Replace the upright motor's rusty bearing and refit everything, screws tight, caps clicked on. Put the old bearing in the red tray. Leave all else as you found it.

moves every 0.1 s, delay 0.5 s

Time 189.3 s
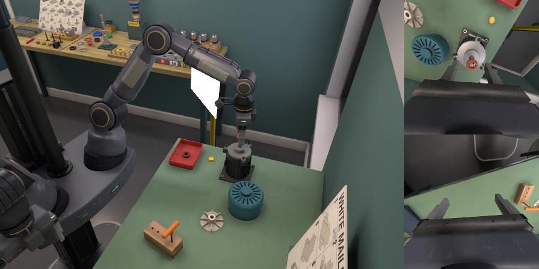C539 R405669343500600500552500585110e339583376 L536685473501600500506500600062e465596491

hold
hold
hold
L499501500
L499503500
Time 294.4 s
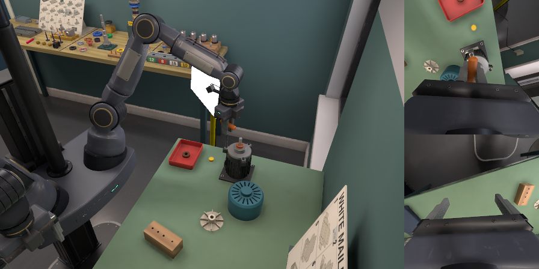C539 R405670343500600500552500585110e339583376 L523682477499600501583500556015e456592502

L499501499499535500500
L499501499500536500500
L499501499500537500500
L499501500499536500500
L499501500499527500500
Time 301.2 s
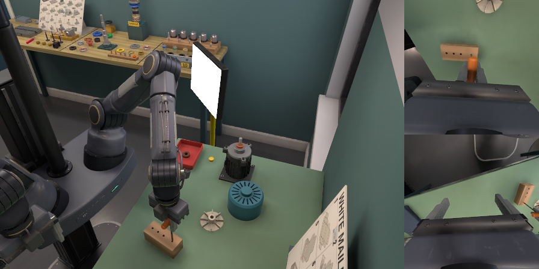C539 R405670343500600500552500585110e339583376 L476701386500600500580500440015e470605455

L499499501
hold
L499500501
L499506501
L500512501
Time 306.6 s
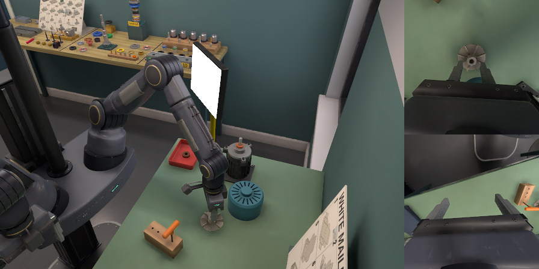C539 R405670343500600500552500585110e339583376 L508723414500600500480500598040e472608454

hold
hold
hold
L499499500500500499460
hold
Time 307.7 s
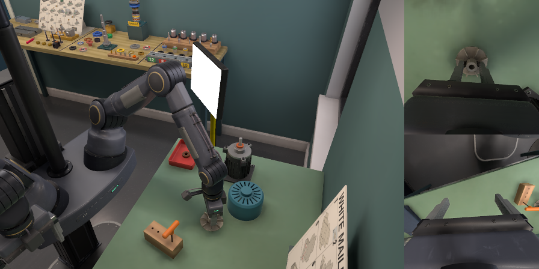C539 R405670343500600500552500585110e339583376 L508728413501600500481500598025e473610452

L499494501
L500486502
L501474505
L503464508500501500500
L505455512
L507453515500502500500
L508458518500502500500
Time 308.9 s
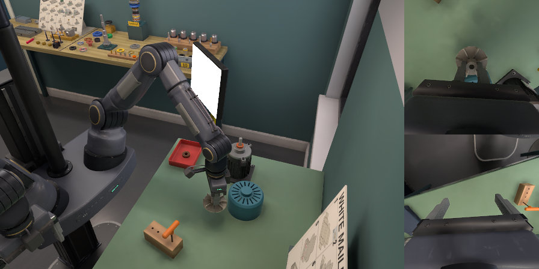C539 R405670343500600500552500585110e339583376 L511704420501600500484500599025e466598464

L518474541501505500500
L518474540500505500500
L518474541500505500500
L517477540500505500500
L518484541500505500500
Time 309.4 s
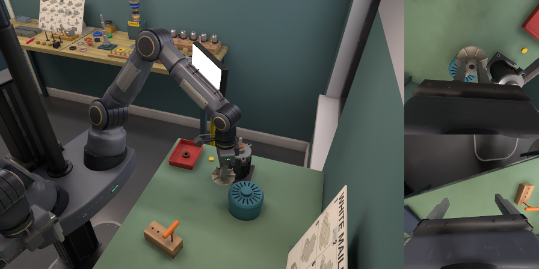C539 R405670343500600500552500585110e339583376 L520689439501600500492500600025e462593477

L518492540500505499500
L515499534501504499500
L512503529501503500500
L507506517500502500500
L503508508
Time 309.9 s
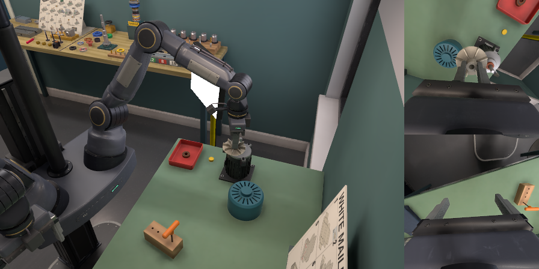C539 R405670343500600500552500585110e339583376 L530677461500600499502501600025e461592487

hold
L498501500
hold
L499499500
hold
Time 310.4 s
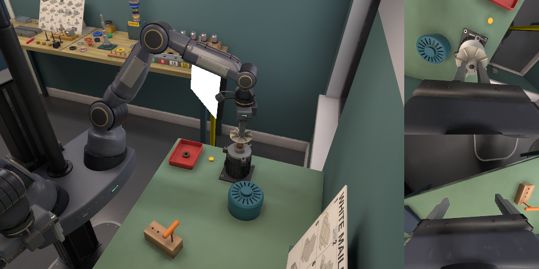C539 R405670343500600500552500585110e339583376 L536680473501600500507500600025e464595490

L499501500
L499503500
L499507500
L499512500
L499517500
L499521500
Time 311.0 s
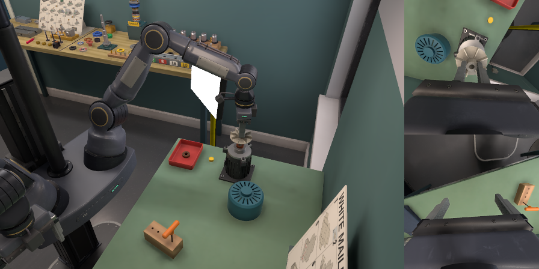C539 R405670343500600500552500585110e339583376 L536680473501600500507500600025e464595490

L499524500
L499523500
L499519500
L499514500
L499509500
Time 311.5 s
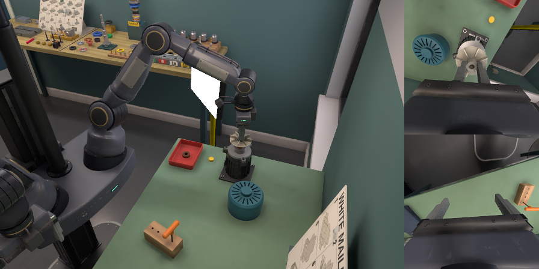C539 R405670343500600500552500585110e339583376 L536684473501600500507500600025e465595490

L499506500
L499502500
L499500500
L499499500
hold
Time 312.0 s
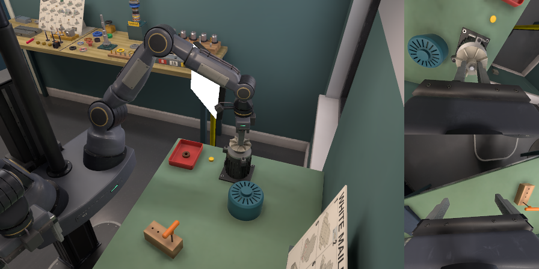C539 R404670343500600500552500585110e339583376 L536689473501600500507500600025e467597489

hold
L499499500500500501517
hold
hold
hold
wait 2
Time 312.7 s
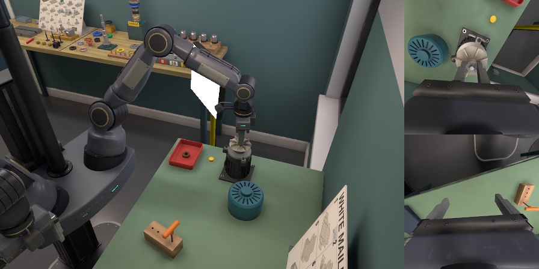C539 R405670343500600500552500585110e339583376 L536689473501600500507500600025e466597489

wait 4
L499500500
hold
hold
L498499500
hold
L499498500500500499496
L500491500
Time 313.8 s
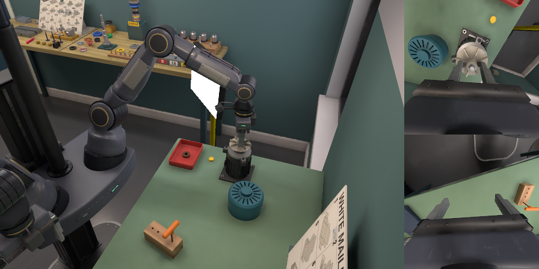C539 R405670343500600500552500585110e339583376 L536689473500600500507500600042e467597489

L499483500
L496478502500501500500
L492478505500504500500
L485488511500508500500
L477498517500513501500
L472506520500515501500
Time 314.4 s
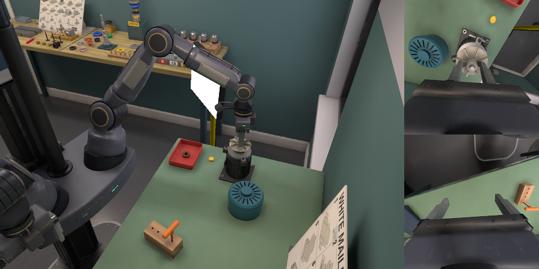C539 R405670343500600500552500585110e339583376 L536687473501600500507500600039e465596490

L471511520500516500500
L472522520500515500500
L475534517500513500500
L479544515500511500500
L482549513500510500500
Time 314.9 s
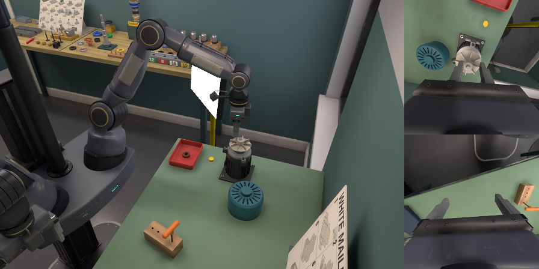C539 R405670343500600500552500585110e339583376 L528681478500600500521500598038e457591495

L483549512500509500500
L484549511500508500500e520514505
L487543509500506500500
L491536506500505500500
L495525503
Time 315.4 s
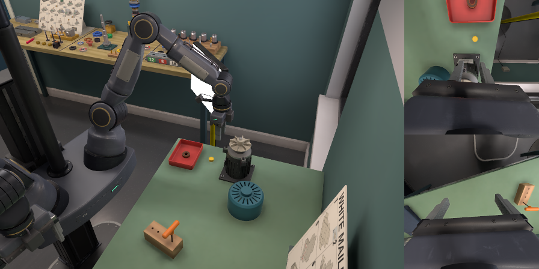C539 R405670343500600500552500585110e339583376 L516698487500600500544500590038e456591499

L497516501
hold
hold
L499499500
hold
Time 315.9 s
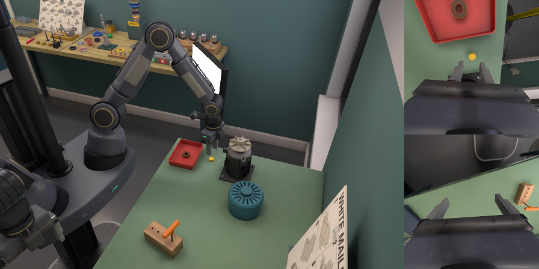C539 R405670343500600500552500585110e339583376 L510720491500600499555500584038e465598500

L499500500
L500504501
L500510501
L500513501501500500500
L500513501
L499510500
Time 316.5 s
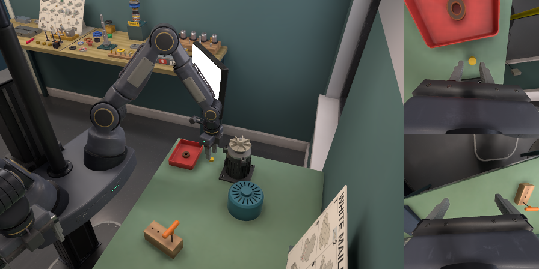C539 R405670343500600500552500585110e339583376 L509725492500600500555500583038e468600500

L499507500
hold
hold
L499499501
hold
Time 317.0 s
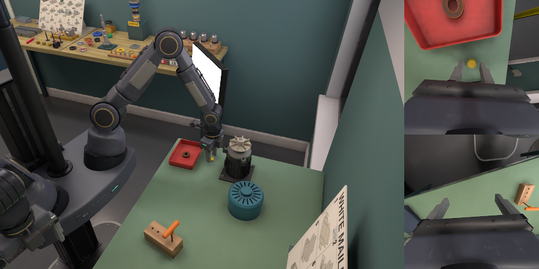C539 R405670343500600500552500585110e339583376 L509730492500600501555500583038e472604499

L499499500500501500462
hold
L499499500499500500500
hold
hold
hold
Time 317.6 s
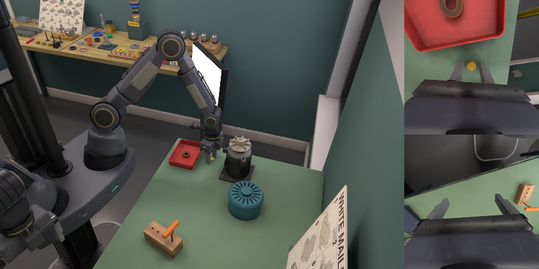C539 R405670343500600500552500585110e339583376 L509732492500600501555500583038e473604499

hold
hold
hold
L499493500
L500485500
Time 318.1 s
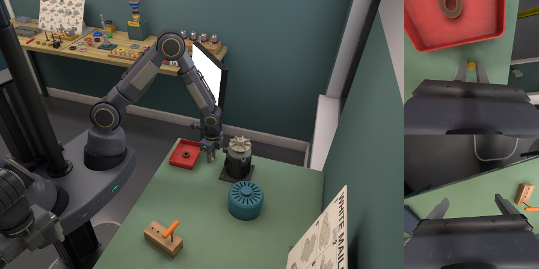C539 R405670343500600500552500585110e339583376 L509732492500600500556500583021e473604500

L501472498500499499500
L503461497500498500500
L506453495500496500500
L509450493500494500500
L511450491500493500500
L514449490500492500500
L515452489500491500500
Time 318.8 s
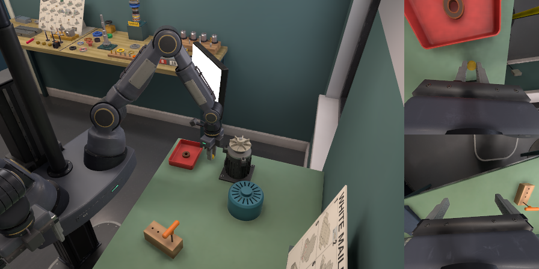C539 R405670343500600500552500585110e339583376 L510723491501600500555500584021e466598500

L517453488500490500500
L518463487500489501500
L521472485500488500500
L525484482500486500500
L527492480500484500500
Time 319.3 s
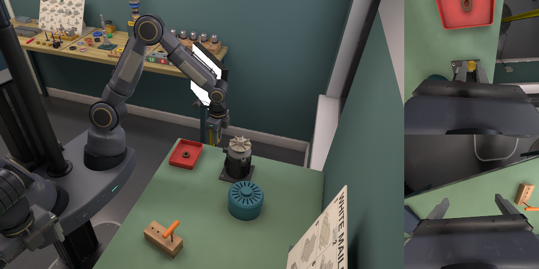C539 R405670343500600500552500585110e339583376 L516697487501600500544500590021e454590499

L525498482500485500500
L520502485500488499500
L511506492499493499500
L504508496
L501505499500499500500
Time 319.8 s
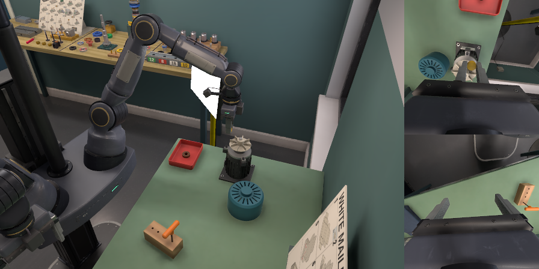C539 R405670343500600500552500585110e339583376 L528681478500600500522500598021e459592494

hold
hold
hold
L498501501
L498503501
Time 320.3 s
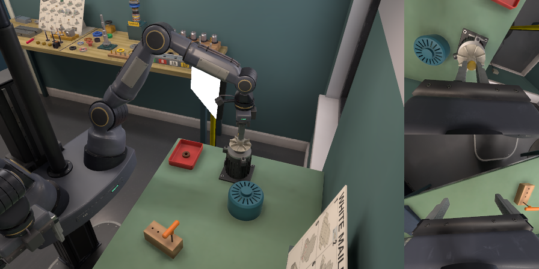C539 R405670343500600500552500585110e339583376 L536684473500600499507501600021e465596490

L499506501
L499509500
L499511500
L499512500
L499514500
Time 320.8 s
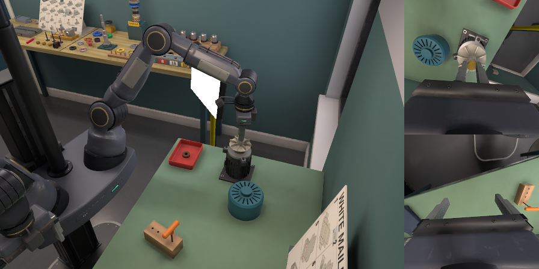C539 R405670343500600500552500585110e339583376 L536684473500600500507500600021e465596490

L499516500
L499512500
L499506501
L499501500
L499497500
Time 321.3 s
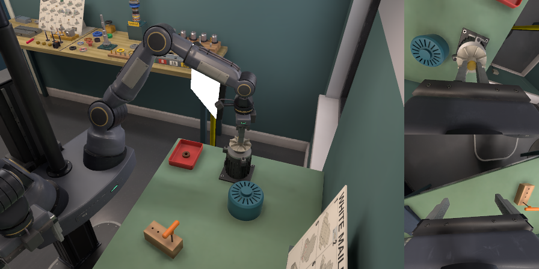C539 R404670343500600500552500585110e339583376 L536686473501600500507500600021e466596490

L499496500
hold
hold
hold
L499499500
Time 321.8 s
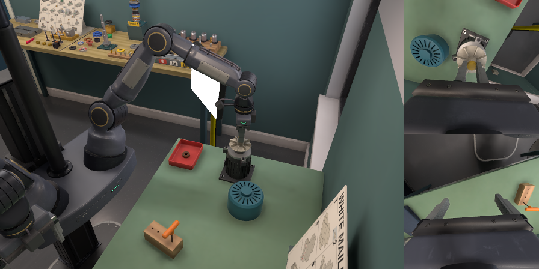C539 R405670343500600500552500585110e339583376 L536686473500600500507500600021e466596490

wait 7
L499499500500500500517
hold
hold
hold
hold
hold
hold
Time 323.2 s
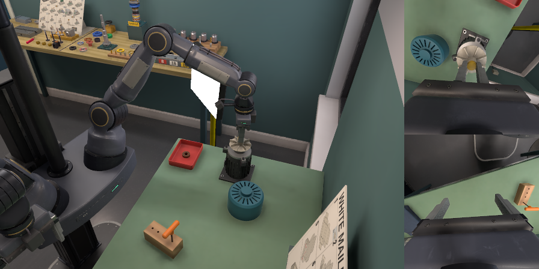C539 R405670343500600500552500585110e339583376 L536686473500600500507500600021e466596490

hold
L499491501500500500520
L499484500
L499481494
L500484486
L501492473
L502501462
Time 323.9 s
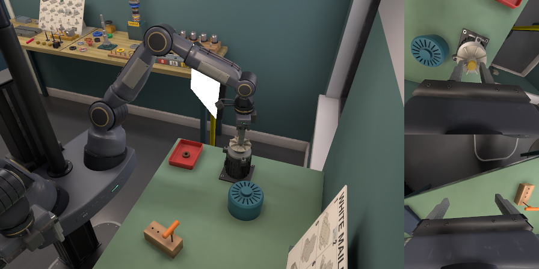C539 R405670343500600500552500585110e339583376 L536686473500600500507500600038e466596490

L502507454
L502511453
L501520456
L501527462
L501531465
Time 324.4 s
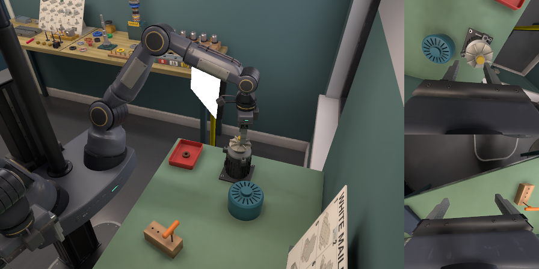C539 R405670343500600500552500585110e339583376 L536679465500600500507500600058e465595488

L501532466
L501528473
L501525479
L500517489
L499512496
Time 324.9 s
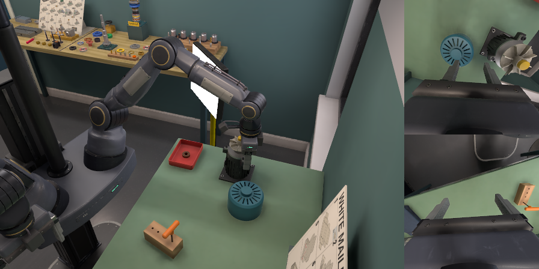C539 R405670343500600500552500585110e339583376 L538692439500600500507500600058e474603473

L499505500
hold
hold
hold
hold
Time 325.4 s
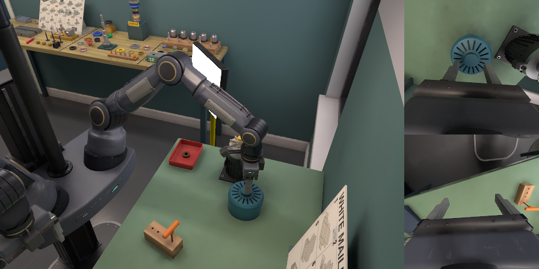C539 R405670343500600500552500585110e339583376 L538703430500600500507500600058e478610466

L500506500
L500512500
L499515501
L499514501
L499512501
L500508500
hold
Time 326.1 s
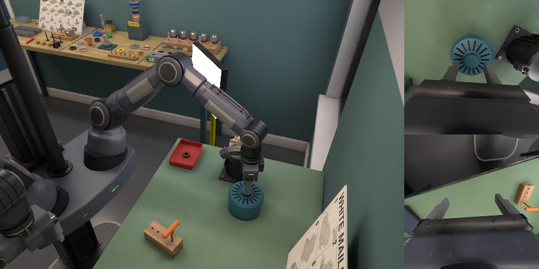C539 R405670343500600500552500585110e339583376 L539706430500600500507500600058e479611466

L499500500
hold
hold
L499499501500500500460
L499499501500500500460
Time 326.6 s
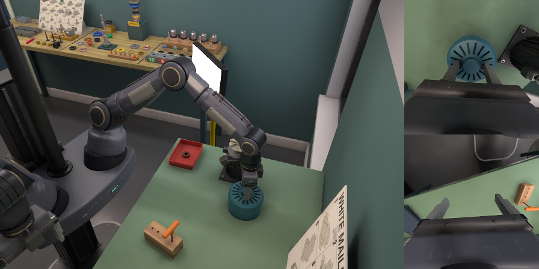C539 R405670343500600500552500585110e339583376 L539712430500600500507500600058e481613465

L499499501500500500460
hold
L499499500500500499460
L500499500500500499460
L500500500500500500500
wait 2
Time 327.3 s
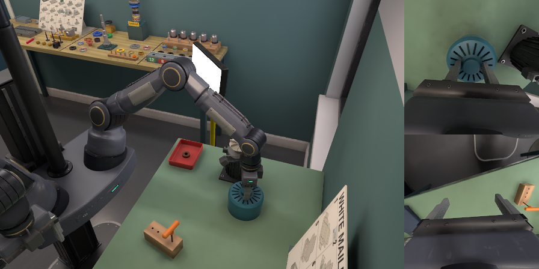C539 R405670343500600500552500585110e339583376 L538712430500600500507500600040e481613465

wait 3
L499493501
L499485501
L499472503
L499460507
L499453510
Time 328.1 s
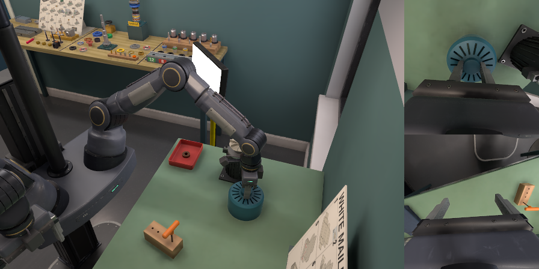C539 R405670343500600500552500585110e339583376 L539712430500600500507500600039e481613465

L499450512
L498448512
L498448513
L498450515
L499451518
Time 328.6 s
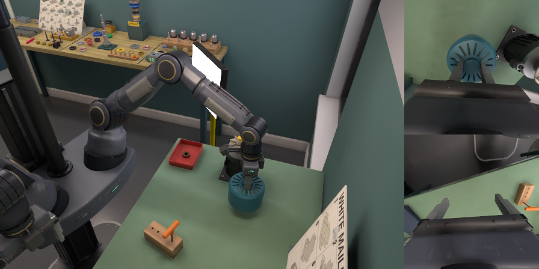C539 R405670343500600500552500585110e339583376 L538697432500600500507500600039e476607468

L498460524
L497469530
L496480540
L496488547
L496495550
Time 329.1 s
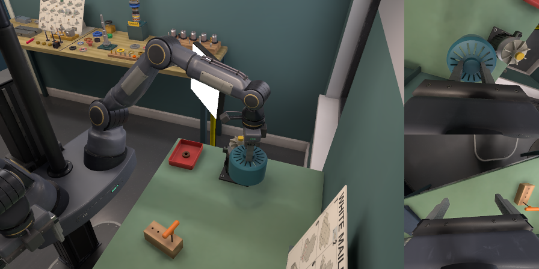C539 R405670343500600500552500585110e339583376 L538670440500600500507500600039e468598475

L496499546
L496503536
L497508525
L498515513
L499521504
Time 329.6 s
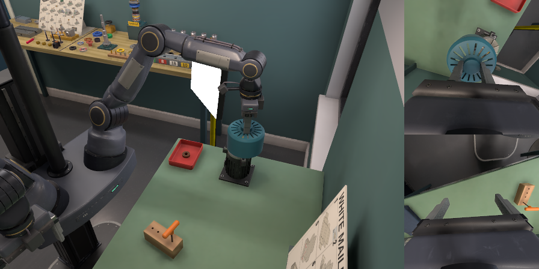C539 R405670343500600500552500585110e339583376 L536660461500600500507500600039e462593486

L499524500
L498523500
L498518500
L499512500
L499505500
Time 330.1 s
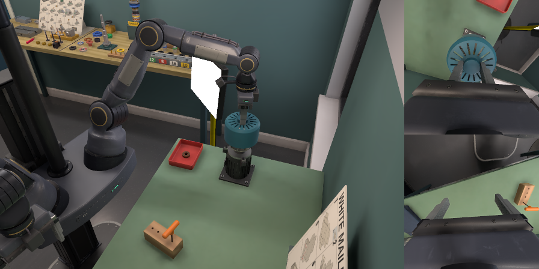C539 R405670343500600500552500585110e339583376 L536667473500600500507500600039e461593490

hold
hold
hold
L499499500
L499501500
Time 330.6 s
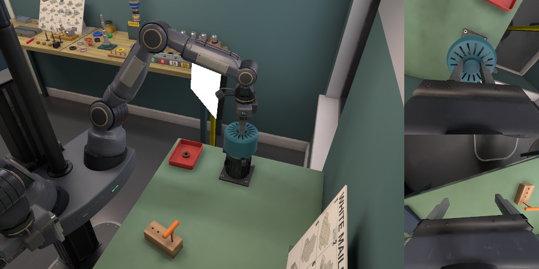C539 R405670343500600500552500585110e339583376 L536676473500600500507500600039e463594490

L499505500
L499508501
L499510501
L499510500
L498511500
L498511500
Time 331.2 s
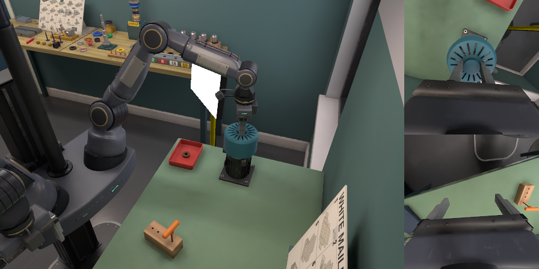C539 R405670343500600500552500585110e339583376 L536678473500600500507500600039e463594490

L499514500
L499518500
L499520501
L499521501
L499518500
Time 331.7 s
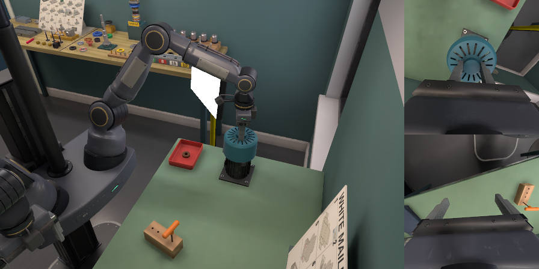C539 R405669343500600500552500585110e339583376 L536682473501600500507500600039e464595489

L499514500
L499508500
L499503500
L499499500
L499496500
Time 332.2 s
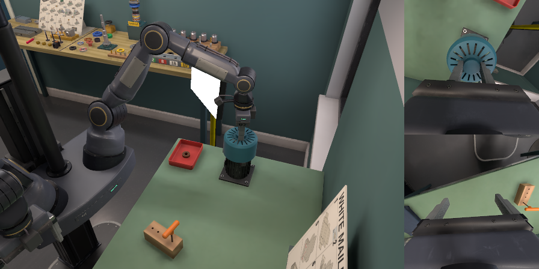C539 R404670343500600500552500585110e339583376 L536682473502600500507500600039e464595490

hold
hold
L498498500500500500500
hold
hold
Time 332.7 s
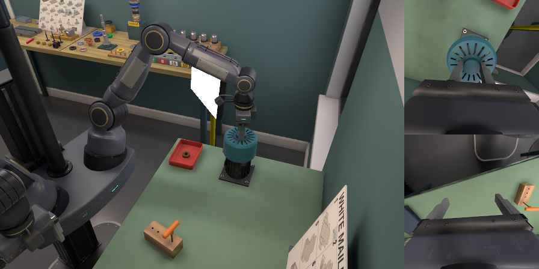C539 R405670343500600500552500585110e339583376 L536682473501600500507500600039e464595490

hold
hold
hold
hold
hold
L499498500500500500519
L499499500
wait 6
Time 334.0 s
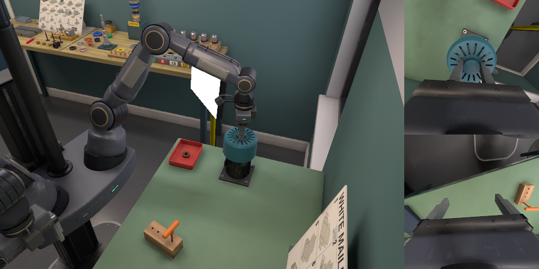C539 R405669343500600500552500585110e339583376 L536682473500600500507500600053e464595490

L499490501
L498481501
L493475500
L485473501
L471473502
L460475503
L459478503
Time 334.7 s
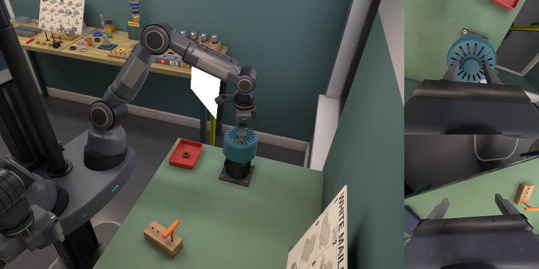C539 R405670343500600500552500585110e339583376 L536679473500600500507500600058e463594490

L465482502
L475487502
L485492501
hold
L497499500
